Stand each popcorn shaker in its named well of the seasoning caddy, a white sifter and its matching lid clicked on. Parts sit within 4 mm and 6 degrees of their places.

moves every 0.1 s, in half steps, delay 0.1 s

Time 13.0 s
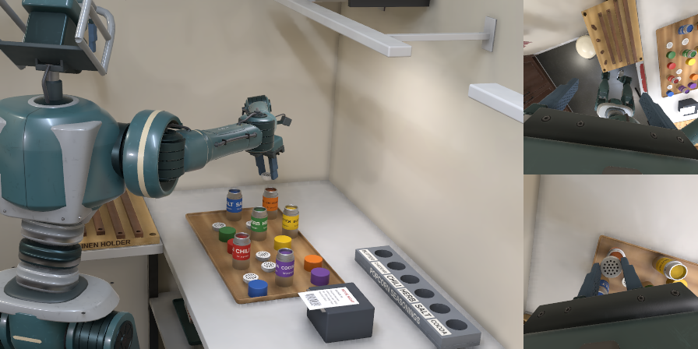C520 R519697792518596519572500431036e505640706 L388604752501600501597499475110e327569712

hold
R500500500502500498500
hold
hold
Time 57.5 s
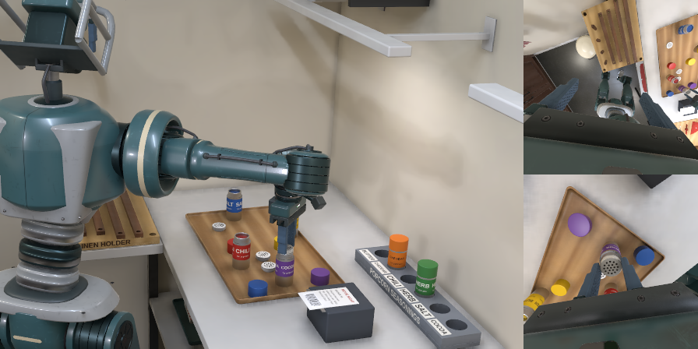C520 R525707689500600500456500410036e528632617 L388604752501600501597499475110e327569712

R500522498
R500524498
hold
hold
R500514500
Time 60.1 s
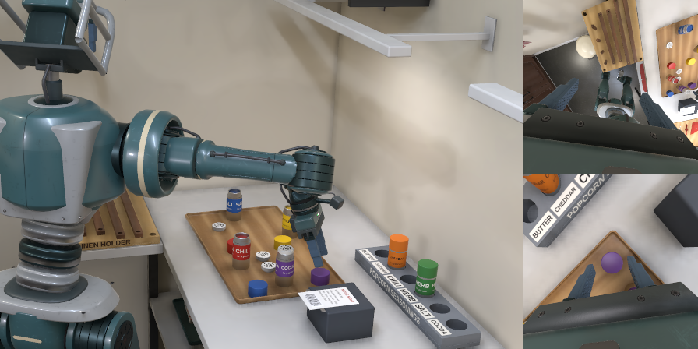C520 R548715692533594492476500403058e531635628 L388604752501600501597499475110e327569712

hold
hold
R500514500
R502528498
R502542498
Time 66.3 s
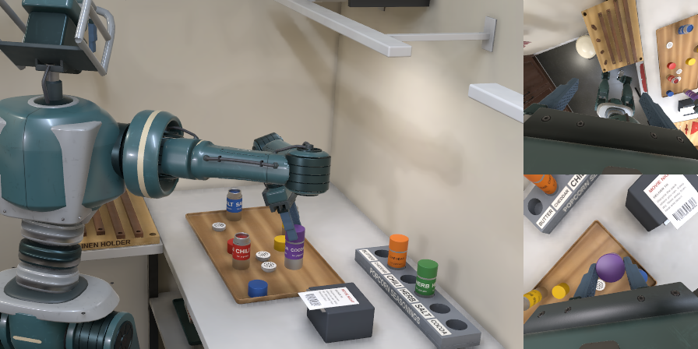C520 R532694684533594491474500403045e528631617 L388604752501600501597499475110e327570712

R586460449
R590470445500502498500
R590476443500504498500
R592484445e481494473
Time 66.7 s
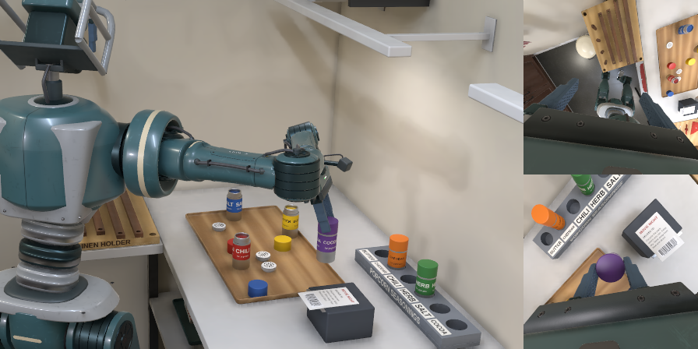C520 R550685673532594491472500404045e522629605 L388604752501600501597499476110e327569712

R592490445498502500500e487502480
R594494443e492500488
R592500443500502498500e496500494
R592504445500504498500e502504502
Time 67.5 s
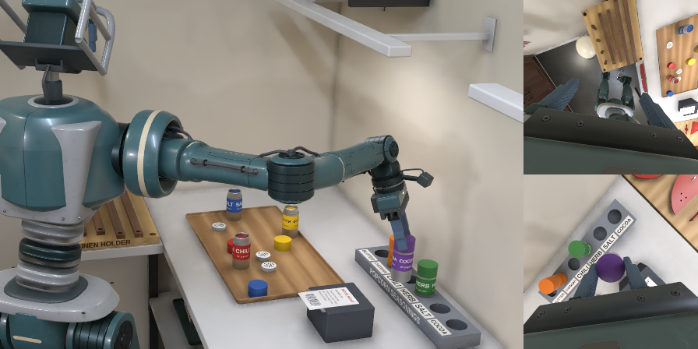C520 R592685647532594489468500405045e521629603 L388604752501600501597499476110e327569712

R588526447500502500500e525516539
R586528451500502500500e530524549
R579528455500502498500
R561522466498502498500
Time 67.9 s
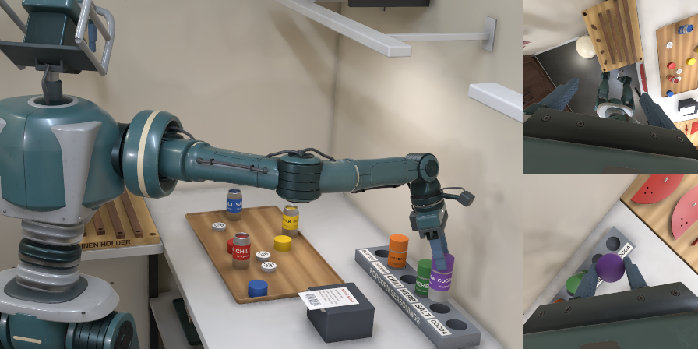C520 R608690637531594489467500406045e525631610 L388604752501600501597499475110e327570712

R539514479498502498500
R520506491
hold
R500500500
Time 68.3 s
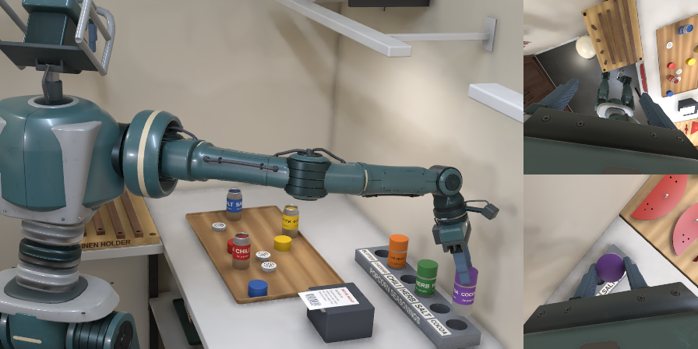C520 R618693631532594488466500406045e529633618 L388604752501600501597499475110e327569712

hold
hold
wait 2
R498510504
R494522506
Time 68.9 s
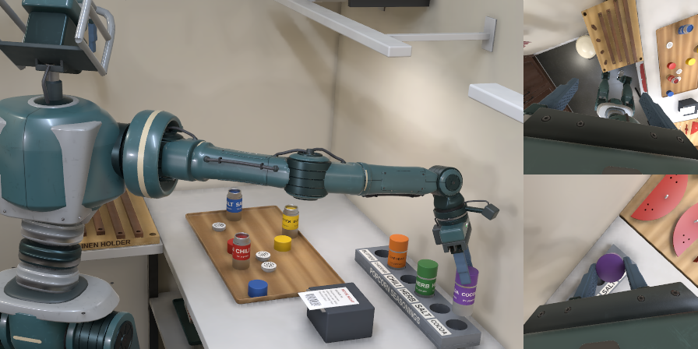C520 R618694631532594488465500406045e529634619 L388604752501600501597499475110e327569712

R492530506
R492530504
R494530502
R498532502
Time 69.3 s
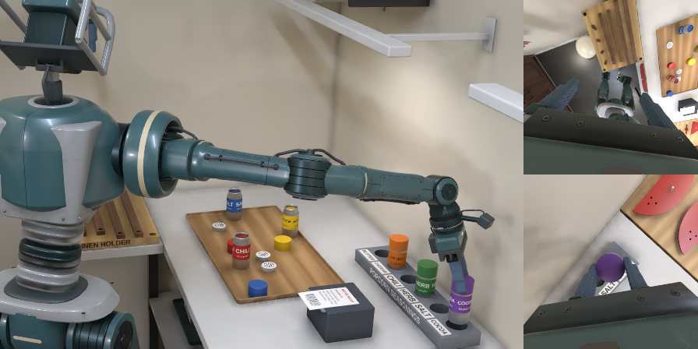C520 R616699632532594488465499406045e529634618 L388604752501600501597499475110e327569712

R500532502
R500530500
R500522500
R500514500
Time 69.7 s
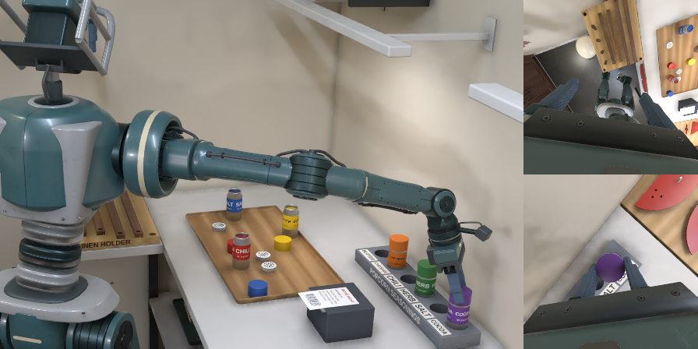C520 R616707632532594488465499406045e529635621 L388604752501600501597499475110e327569712

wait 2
R500502500
hold
R500502500500500500513
R500500500
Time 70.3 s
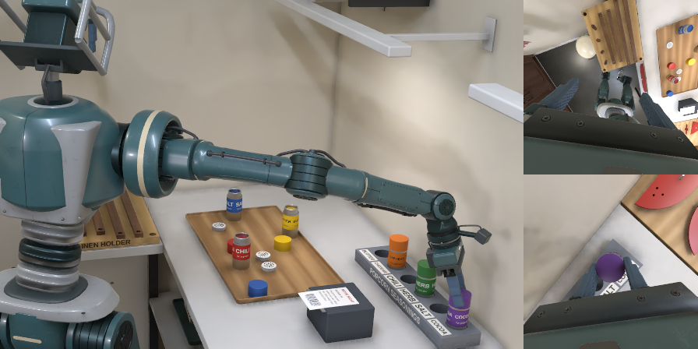C520 R616707632532594488465500406045e529635621 L388604752501600501597499475110e327569712

hold
hold
R500498500
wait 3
R498484502502500502500
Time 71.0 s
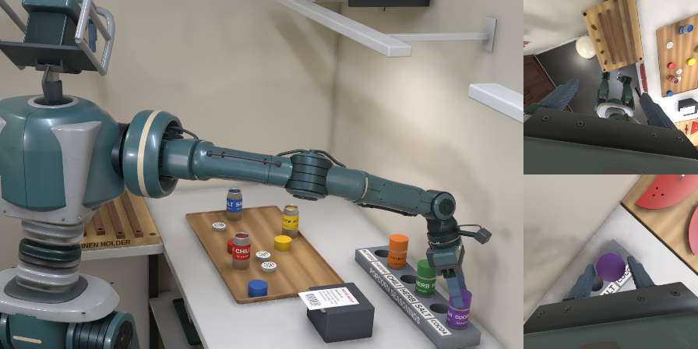C520 R616707632532594488465500406058e529635621 L388604752501600501597499475110e327569712

R492466504502502504500
R476448515502502506500
R459440529502502506500
R437452546502502506500e482492455
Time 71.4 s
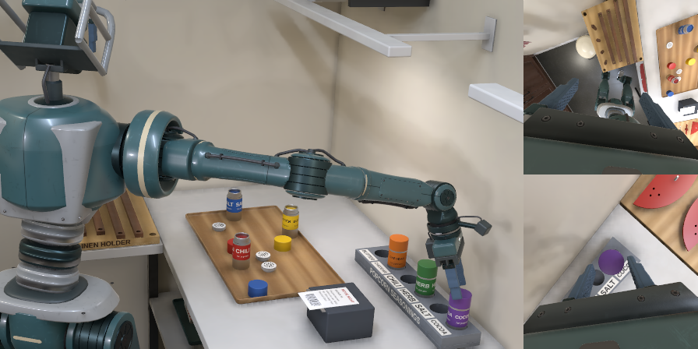C520 R614701634530595489465500406058e528633618 L388604752501600501597499475110e327569712

R422472557502502508492
R414490565504502508500
R410500565502504508500
R410502565502504508500
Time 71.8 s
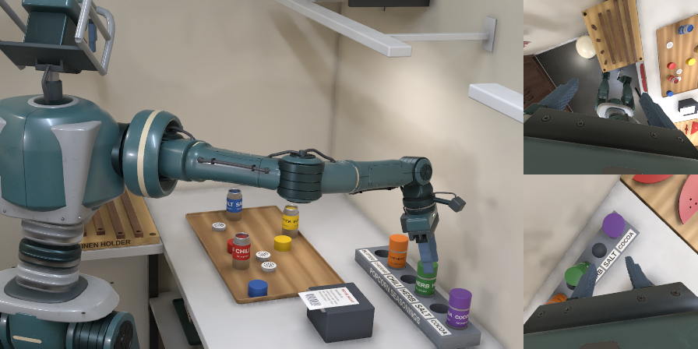C520 R599693645525596490464500407050e524631609 L388604752501600501597499476110e327569712

R410504565502502510500
R408504565504502510500e500504498
R408506565504502510500e500506500
R410508565504502508500e504506506
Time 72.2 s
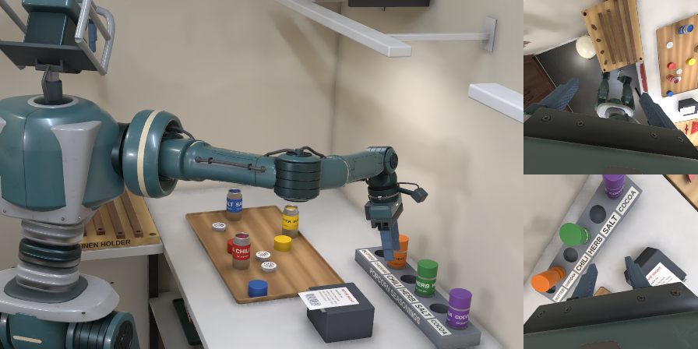C520 R580693659520598492462500408050e523630606 L388604752501600501597499475110e327569712

R410512565502502508500
R410518567504502508500
R412524563504504510500
R412530563502502510500
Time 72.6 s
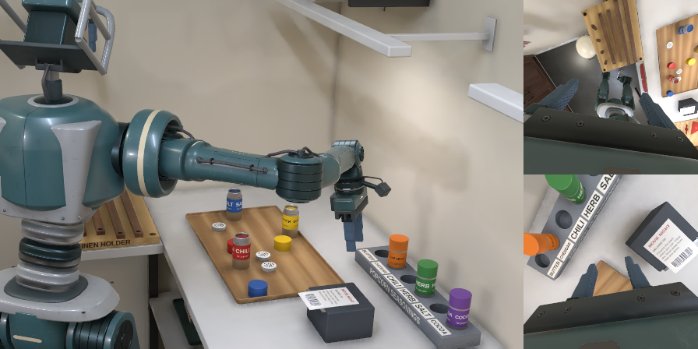C520 R561695673515599494460500408050e524631609 L388604752501600501597499475110e327569712

R414536563502502508500
R416540563504502508500
R416540561504502508500
R416540561504502508500
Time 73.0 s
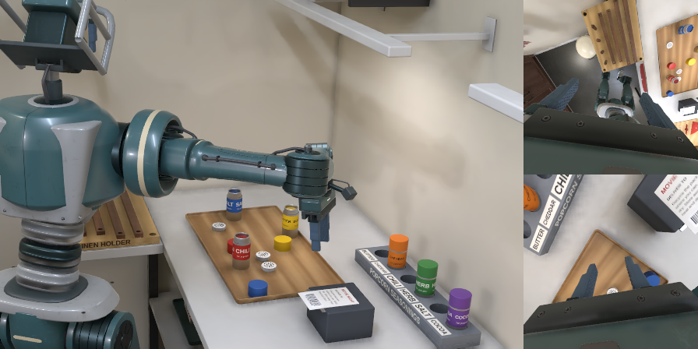C520 R543703686509600496458500409050e528632617 L388604752501600501597499476110e327569712

R418540559504502508500
R420538559504502508500
R426536554504504508500
R441528542502502506500
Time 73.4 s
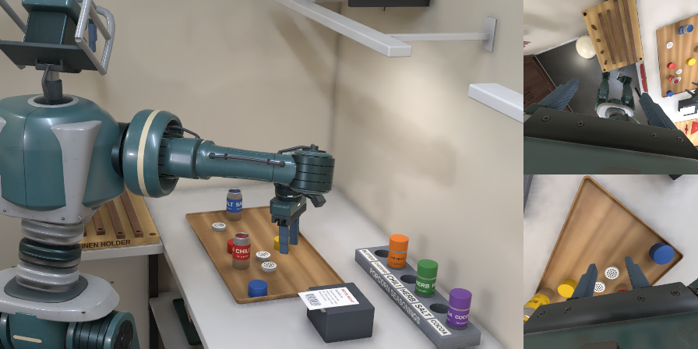C520 R524712701503600499457500410050e532637632 L388604752501600501597499475110e327569712

R461518527502502504500
R480508513
R494502504502500502500
hold
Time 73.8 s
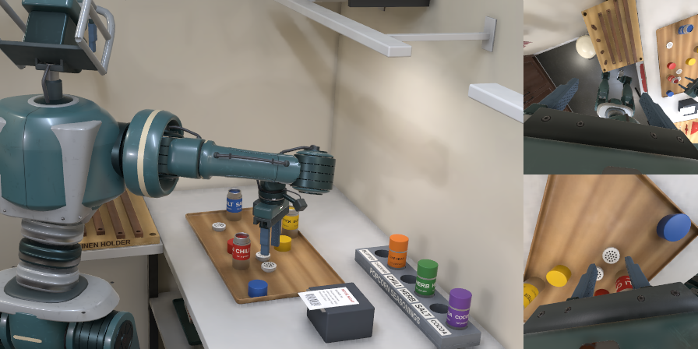C520 R516715706501600500455500410050e533638637 L388604752501600501597499475110e327569712

hold
hold
R500514498
R500530498
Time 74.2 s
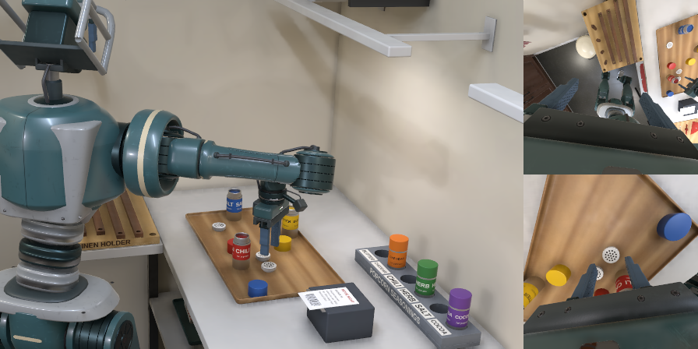C520 R517715706500600500456500410050e533638637 L388604752501600501597499475110e327569712

R500542500
R500546500
R500542500
R500530500
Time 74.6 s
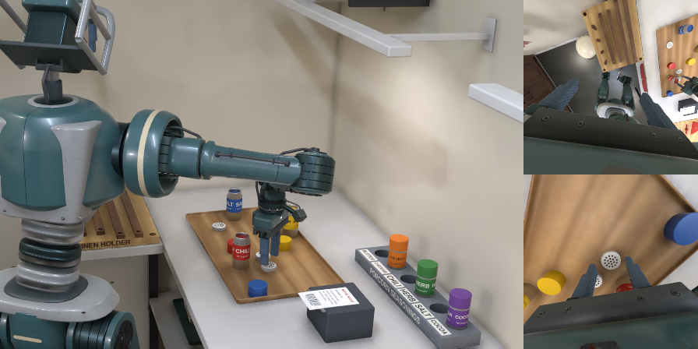C520 R517724706500600500456500410050e533641640 L388604752501600501597499475110e327569712

R500516500
hold
hold
R500498500500500500460
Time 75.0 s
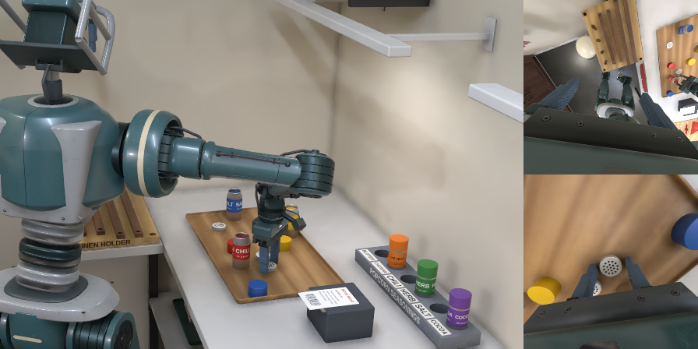C520 R517727706500600500456500410050e533641640 L388604752501600501597499475110e327569712

R500500500500500500460
R500502500500500500460
R500502500500500500463
hold
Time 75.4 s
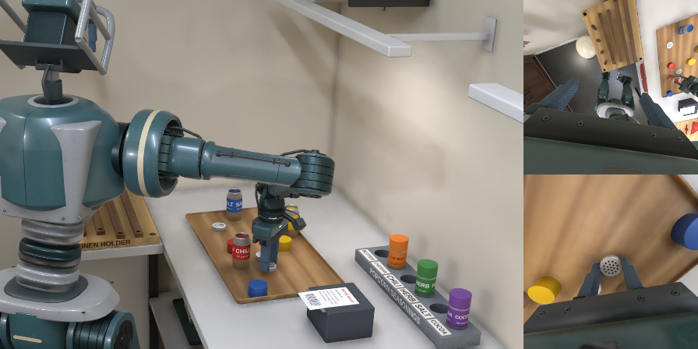C520 R517727706500600500456500410036e533641640 L388604752501600501597499475110e327569712

hold
R500486500
R500464500
R498434502
R494414502
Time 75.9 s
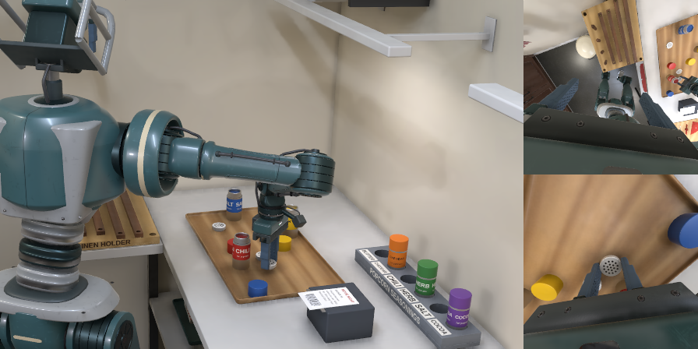C520 R517724706500600500456500410036e533640639 L388604752501600501597499475110e327569712

R486404504
R476406505
R458426509
R444452510
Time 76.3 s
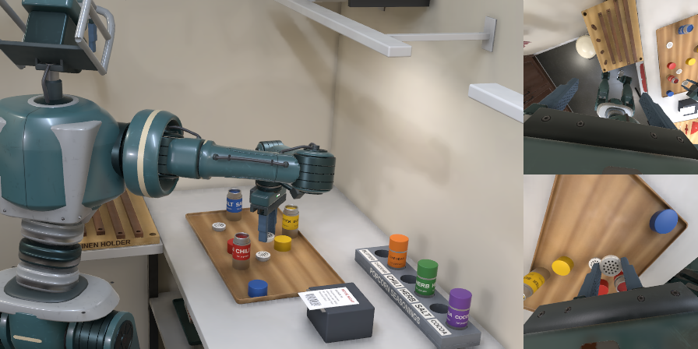C520 R514705706500600501456501410036e533637635 L388604752501600501597499476110e327569712

R446476510
R456490507
R476498505
R492500502
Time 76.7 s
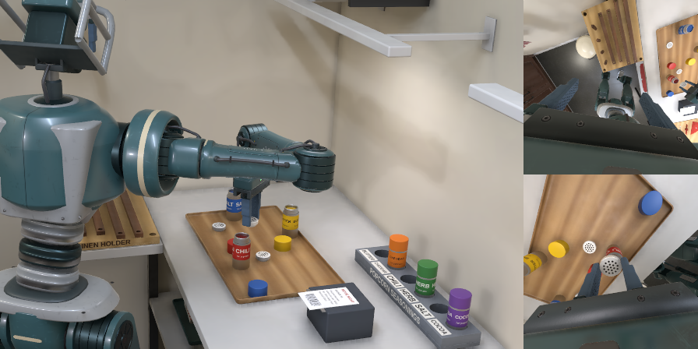C520 R502698708500600500456500410036e533638641 L388604752501600501597499475110e327569712

hold
hold
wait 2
R496510500
R490520502
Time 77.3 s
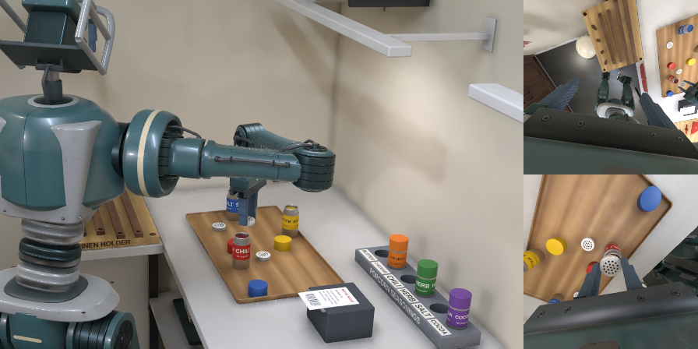C520 R502698709500600500456500410036e533638641 L388604752501600501597499475110e327569712

R486528504
R486530504
R492526502
R496524500
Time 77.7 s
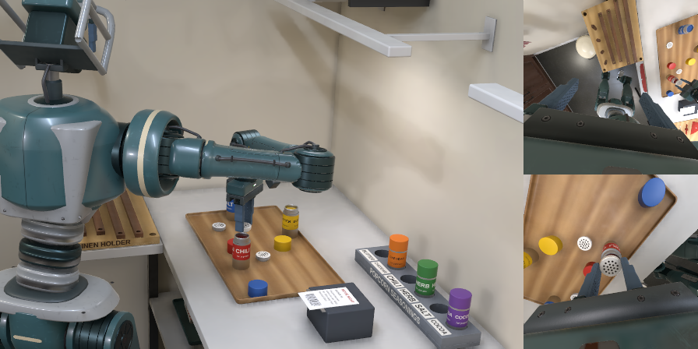C520 R500703709500600500456500410036e533639644 L388604752501600501597499475110e327569712

R500524500
R500522500
R500518500
R500522500
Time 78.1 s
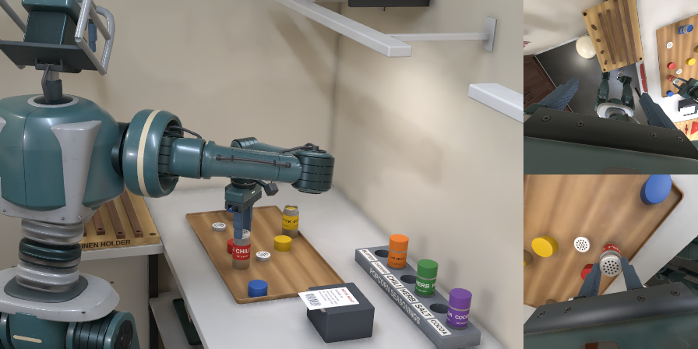C520 R499707710500600500456500410036e533640644 L388604752501600501597499475110e327569712

R500524500
hold
hold
R500514498
R500506498
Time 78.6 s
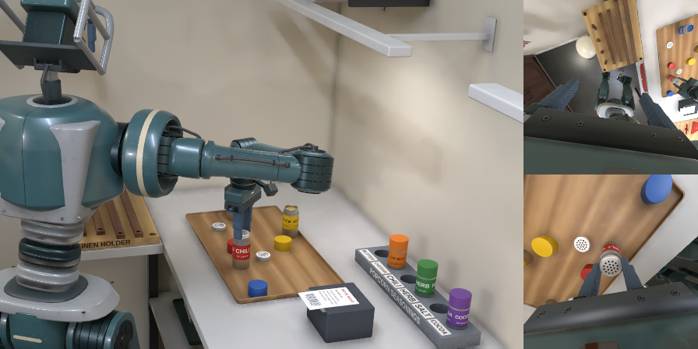C520 R499707710500600500456501410036e533641645 L387604751501600501597499475110e327569712

R500502500
R500500500498500500522
hold
hold
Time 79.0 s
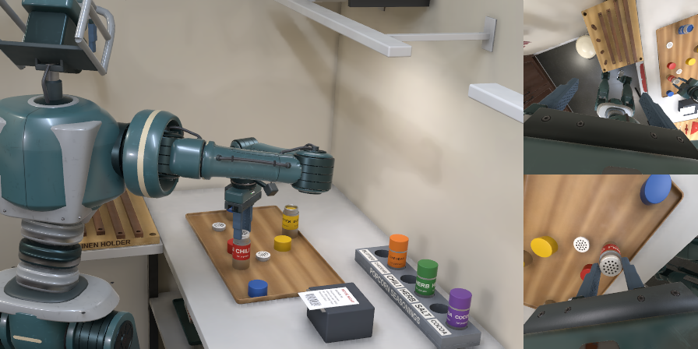C520 R499707710500600499456500410043e533641645 L388604752501600501597499475110e327569712

hold
hold
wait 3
R500482502
R500464508500500496500
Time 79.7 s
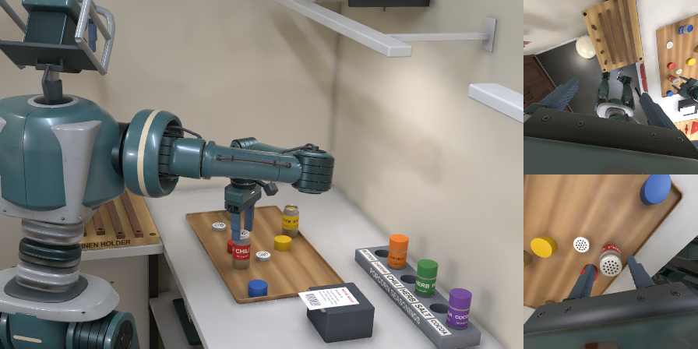C520 R499707710500600499456500410058e533641645 L388604752501600501597499475110e327569712

R497454528498500494500
R494458552496500492500
R492484572494500492500
R491520580496500492500
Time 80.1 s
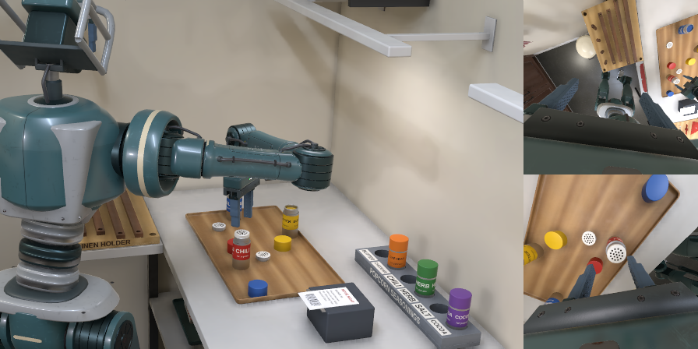C520 R499699715504600498456500410058e533641652 L388604752501600501597499475110e327569712

R490556570496500490500
R492576552496500490500e478526567
R495570532498500492500
R499550518
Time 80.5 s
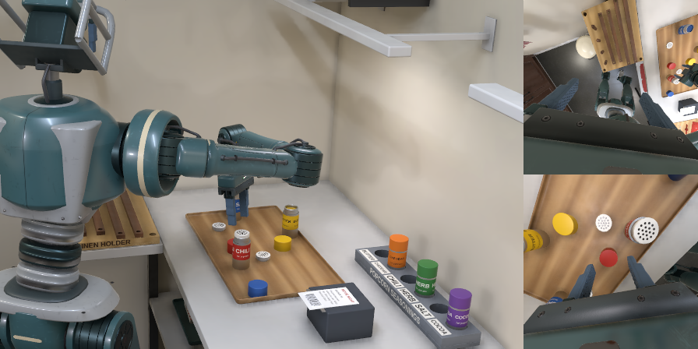C520 R497708730510599494456499410058e529646669 L388604752501600501597499475110e327569712

R500526506500500498500
hold
hold
hold
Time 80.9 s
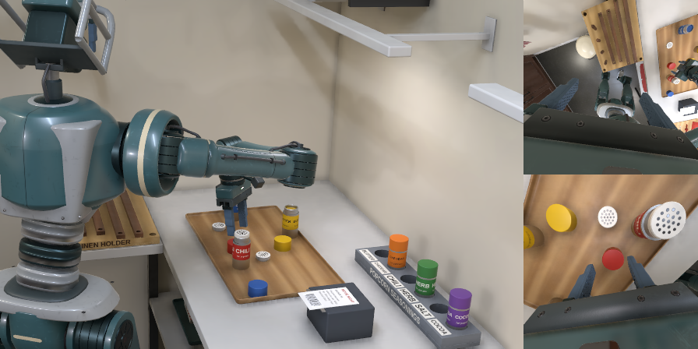C520 R497714732513599493456500410058e527649673 L388604752501600501597499476110e327569712

hold
R498514498
R498530496
R498542496
R498546496
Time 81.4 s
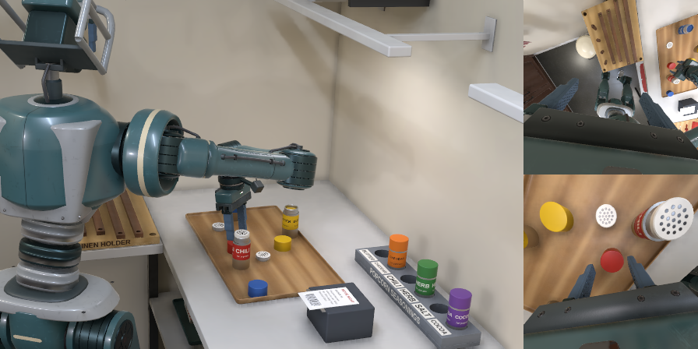C520 R497720732513599493456500410058e527651673 L388604752501600501597499475110e327569713

R498540498
R500530498500500500460
R500516500500500500460
R498508500500500500460
